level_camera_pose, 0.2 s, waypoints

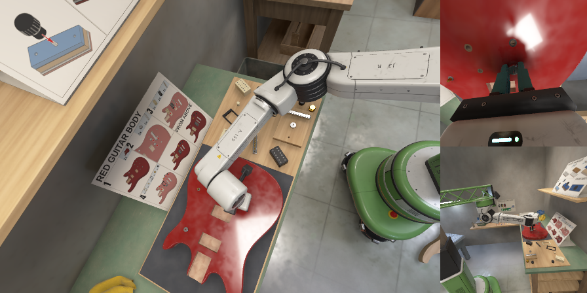R -76 752 90, 0 100 0, 94 0 -34, 20. Base. Camera 1678, -17 92 36, 98 18 0
R481688273500600500594500466020 B500500500

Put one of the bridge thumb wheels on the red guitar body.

R481688273500600500586500448035
